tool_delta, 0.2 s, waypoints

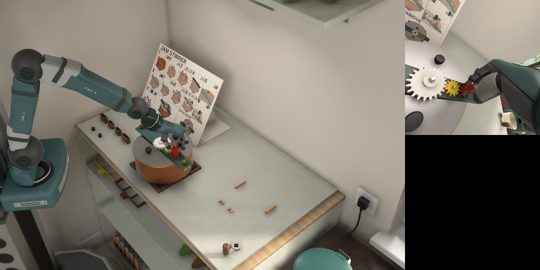R -141 1104 1257, 2 100 -8, 97 0 25, 12, tips 16 32 124, 24 59 125, 6 61 125. Base. Camera 1270, -2 64 77, 100 4 0

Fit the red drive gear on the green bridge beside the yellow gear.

R500499505500503505488t501515495i499493498m500491495 B500500500
